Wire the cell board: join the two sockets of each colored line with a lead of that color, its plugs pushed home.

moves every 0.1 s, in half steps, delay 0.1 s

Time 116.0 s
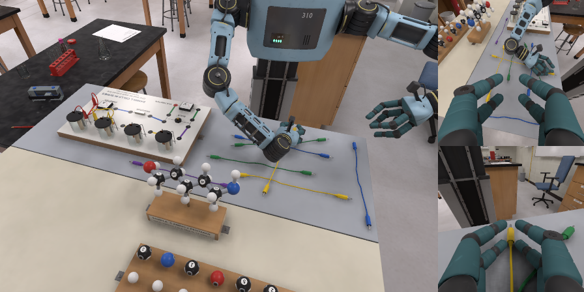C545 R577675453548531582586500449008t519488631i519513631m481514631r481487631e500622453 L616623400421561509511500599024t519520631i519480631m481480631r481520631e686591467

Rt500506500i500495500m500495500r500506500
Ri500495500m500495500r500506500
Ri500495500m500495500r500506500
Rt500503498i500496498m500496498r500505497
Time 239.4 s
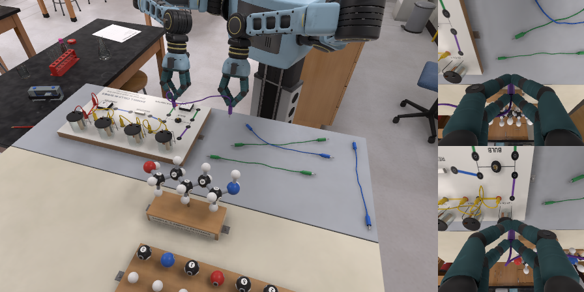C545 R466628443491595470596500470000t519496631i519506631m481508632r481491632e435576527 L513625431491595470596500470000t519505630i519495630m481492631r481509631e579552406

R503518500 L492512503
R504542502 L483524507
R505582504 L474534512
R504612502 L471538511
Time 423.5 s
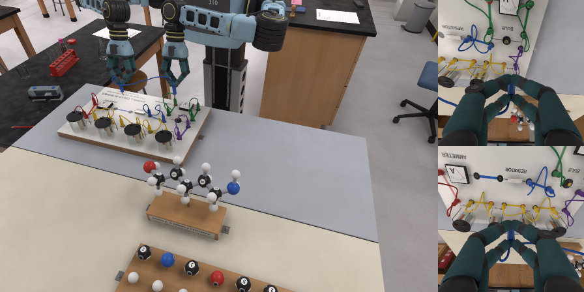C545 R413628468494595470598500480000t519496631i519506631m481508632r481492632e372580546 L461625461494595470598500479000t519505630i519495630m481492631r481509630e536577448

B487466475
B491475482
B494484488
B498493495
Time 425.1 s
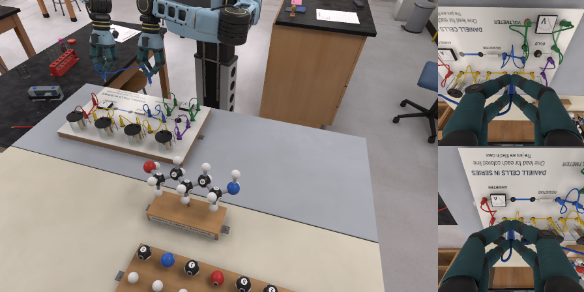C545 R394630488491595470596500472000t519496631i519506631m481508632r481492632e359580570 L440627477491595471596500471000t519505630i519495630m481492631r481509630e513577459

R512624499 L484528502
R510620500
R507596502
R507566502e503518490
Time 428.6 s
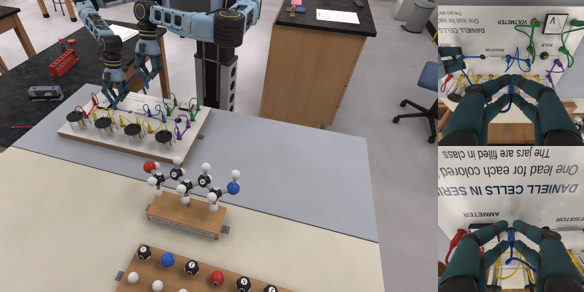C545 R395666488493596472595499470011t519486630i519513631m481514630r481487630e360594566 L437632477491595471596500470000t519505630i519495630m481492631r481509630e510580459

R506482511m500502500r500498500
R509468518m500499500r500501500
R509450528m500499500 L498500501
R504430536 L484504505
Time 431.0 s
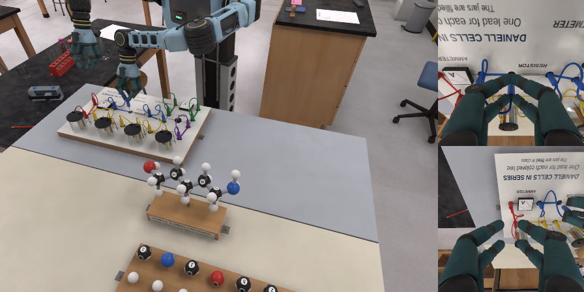C545 R372632498491595470595500470019t519482631i519518631m481518631r481482631e358583588 L412659483491595470596500470000t519505630i519495630m481492631r481509630e487591472

L504518502
L504516502
L504516502
L503518500
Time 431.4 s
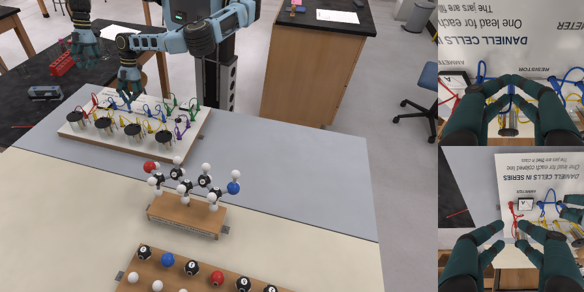C545 R372632498491595470595500470019t519482631i519518631m481518631r481482631e358583588 L412662483491595470596500470000t519505630i519495630m481492631r481509630e487593472

L503520500
L503524500
L503524500e502522503
Re500494500 L503524500e502520503
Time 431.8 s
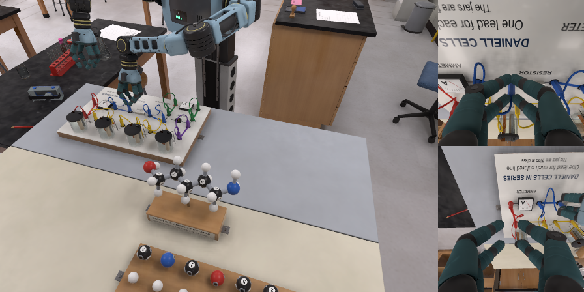C545 R372632498491595470595500470019t519482631i519518631m481518631r481482631e358583588 L412664483491595470596500470000t519505630i519495630m481492630r481509630e487594472

L503524500
L503522500
hold
hold
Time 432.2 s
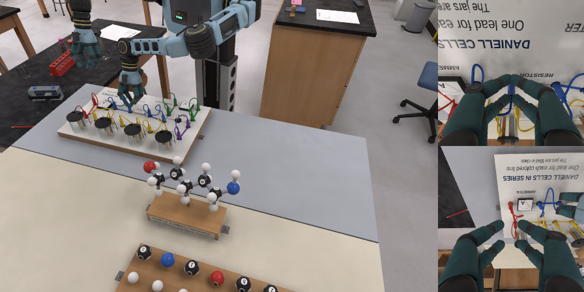C545 R373632498491595470595500470019t519482631i519518631m481518631r481482631e358582588 L412666483490595469596500471000t519505630i519495630m481493630r481509630e487596473

hold
R500492503501502502500t500495500i500505500m500505500r500495500 L503512500
R502482509503506500500 L503508500t500495497i500509495m500511495r500488495
R502468516506512498500 L503502500t500505500i500497499m500499499r500500499
R503456525509518496500 L503496500t500512501i500488501m500490501r500508501
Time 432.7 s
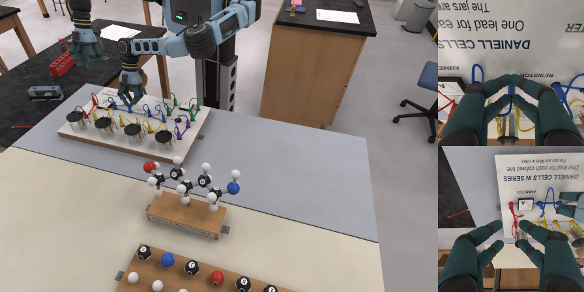C545 R372631498490595471595500469026t519479631i519521631m481521631r481479631e358582588 L412666483490595469596500470000t519506630i519495630m481493630r481509630e487596473

R503446530512522496500 Lm500489501r500509501
R503442535514524495500 L504492502t500508501i500490502m500489502r500509502
R502448540515526494500 L505488506m500491501
R503458545516530491500 L507478512t500506501i500493501m500488501r500507501
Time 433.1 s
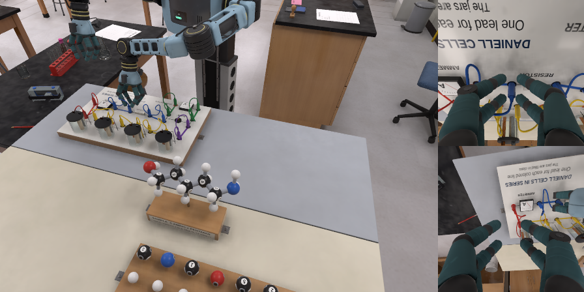C545 R372624503490597477591500459029t519477631i519523631m481523631r481477631e358580588 L412666483491595470596500470017t519517631i519484631m481484631r481517631e487596473

R503472548517532490500 L511460524i500494500m500489500r500505500
R502484550517534490500 L513438535m500491500
R501492552519536489500 L518408541503498500500t500502500
R501494552518536487500 L524382542504494499500m500501500
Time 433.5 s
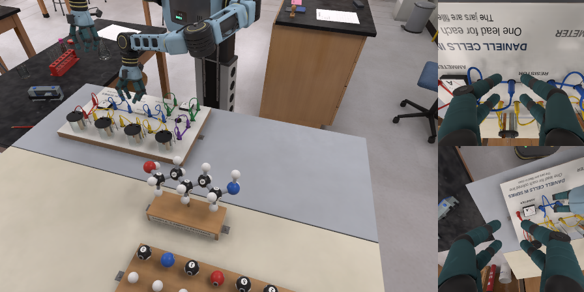C545 R372618510492599487583500444029t519477631i519523631m481523631r481477631e359579590 L413660486491595470596500470028t519522632i519478631m481473631r481523631e487593472

R501494552518538487500 L529356536509488498500m500505500
R501494552517536485500 L535340527512484496500
R500496550514536485500 L543340521516476495500m500504500
R498496551514536485500 L554352520524468495500e529430486
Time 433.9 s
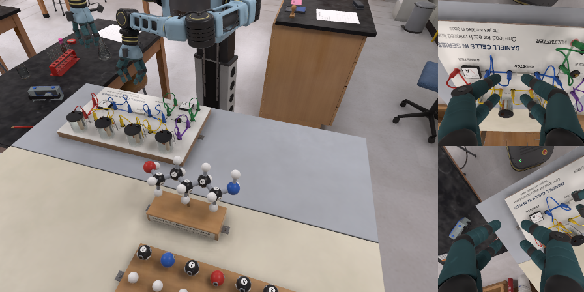C545 R372618518497600497570500429029t519477631i519523631m481523631r481477631e359579593 L417640492492596473597501475030t519523631i519477631m481475631r481523631e489584470

R498496551513536483500 L574386523535454497500
R498496551513536483500 L592420524545440497500
R498496548511536482500 L608452525553430501500
R499496546510534483500 L612474524555428504500
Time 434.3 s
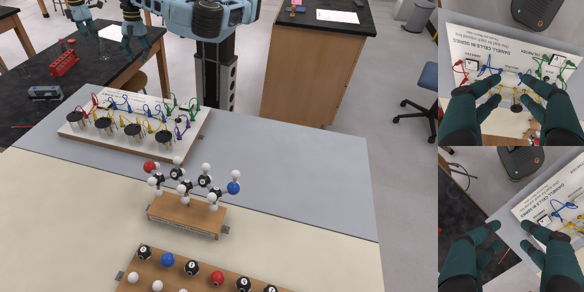C545 R371617527507600503554499416029t519477631i519523631m481523631r481477631e360581598 L427620496497599488600502497030t519523631i519477631m481477631r481523631e495576466

R498496538509528486500 L599486519546438506500
R500496530507520490500 L576492516536452506500
R501498519505512494500 L548496512522470503500
R500498510
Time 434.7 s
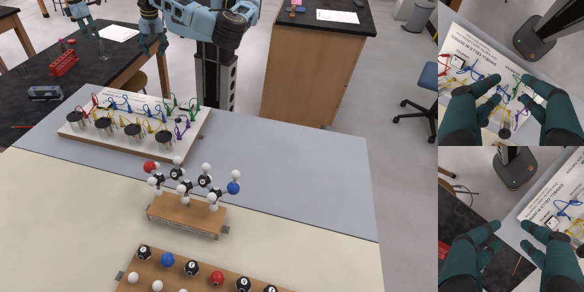C545 R371617533516599507540500408029t519477631i519523631m481523631r481477631e362582603 L442617499493599513595502531030t519523631i519477631m481477631r481523631e512581459

hold
hold
hold
hold
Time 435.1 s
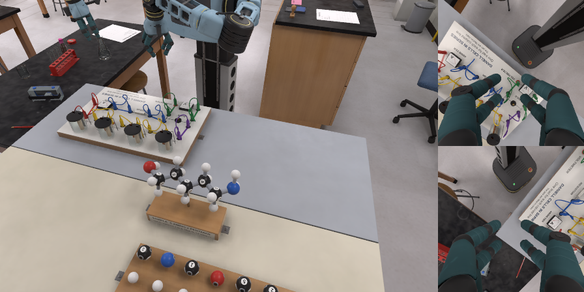C545 R371617534518598507537500407029t519477631i519523631m481523631r481477631e362582604 L444617500492598517593501538030t519523631i519477631m481477631r481523631e515583458

hold
hold
hold
hold
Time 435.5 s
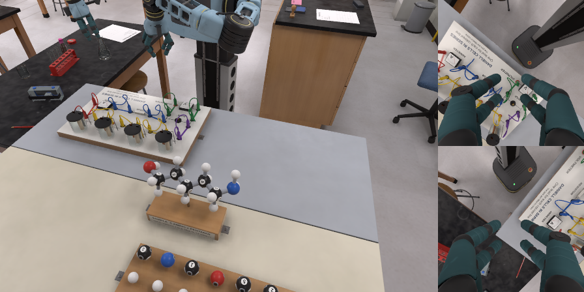C545 R371617534517598507537500407029t519477631i519523631m481523631r481477631e362582604 L445617500492598517593501538030t519523631i519477631m481477631r481523631e515583458

hold
hold
hold
hold
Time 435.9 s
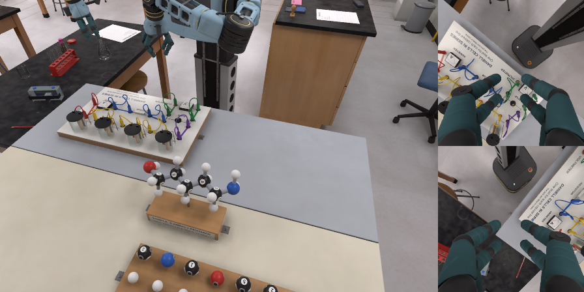C545 R371617534518598507537500407029t519477631i519523631m481523631r481477631e362582604 L445617500492598517593501538030t519523631i519477631m481477631r481523631e515583458

hold
hold
hold
hold
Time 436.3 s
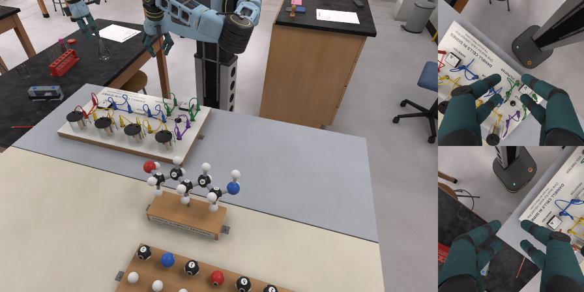C545 R371617534517598507537500407029t519477631i519523631m481523631r481477631e362582604 L445617500492598517593501538030t519523631i519477631m481477631r481523631e515583458

done
